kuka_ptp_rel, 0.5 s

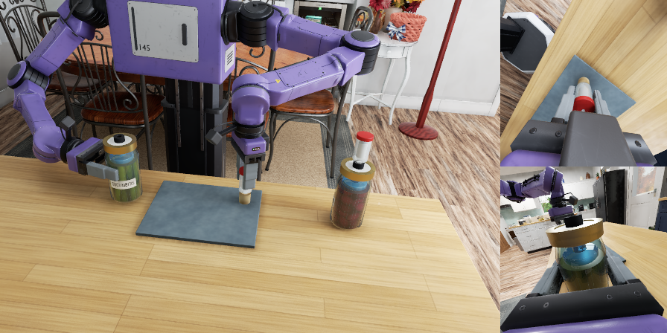R joints 27 41 123 100 129 41 -109, 450 20 88, 11 99 -5, 99 -11 0, 75. L joints 69 79 98 124 -70 -99 -161, 402 307 74, 0 0 -100, 84 55 0, 34. Torso joints 746. Base. Camera 1160 456 579, -84 -15 -52, -21 98 5

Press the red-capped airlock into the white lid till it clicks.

R: GRIP(55.6)
L: PTP_REL {A1 2.75, A2 0.50, A3 1.08, A4 0.85, A5 4.33, A6 -3.77, A7 1.69}
L: GRIP(23.0)
